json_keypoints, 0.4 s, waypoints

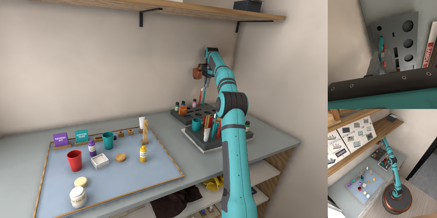R 884 -420 196, 0 0 -100, -100 -8 0, 13. Camera -88 405 557, 81 -41 -42, -43 -90 5
{"arm": {"points": [883.8, -420.6, 315.7, 899.9, -419.0, 195.7, 867.3, -421.7, 195.8]}}

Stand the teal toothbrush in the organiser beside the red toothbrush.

{"arm": {"points": [884.0, -419.5, 302.7, 898.0, -419.0, 182.6, 868.6, -421.2, 182.8]}}
